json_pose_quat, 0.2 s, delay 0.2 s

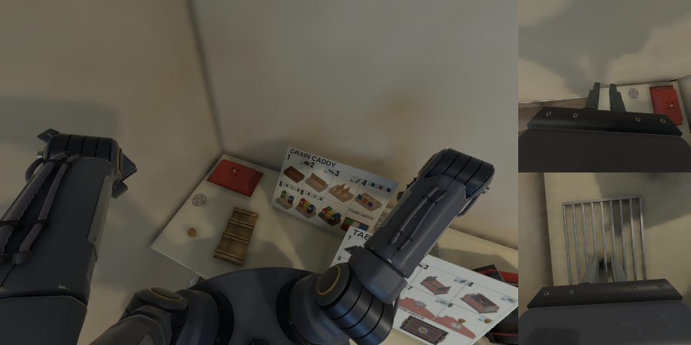R 276 -674 19, -22 -38 -90, -87 50 0, 21. L 348 327 418, 39 48 -79, 77 -64 0, 17. Base. Camera 48 -10 790, 63 -7 -77, -11 -99 0
{"right": {"position": [0.276, -0.674, 0.019], "rotation": [0.196, 0.489, -0.843, 0.113], "gripper": 0.021}, "left": {"position": [0.348, 0.327, 0.418], "rotation": [0.141, -0.856, -0.401, -0.295], "gripper": 0.017}, "base": [0.000, 0.000, 0.000]}

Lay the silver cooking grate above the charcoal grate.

{"right": {"position": [0.276, -0.674, 0.022], "gripper": 0.000}, "left": {"rotation": [0.140, -0.856, -0.401, -0.295]}}
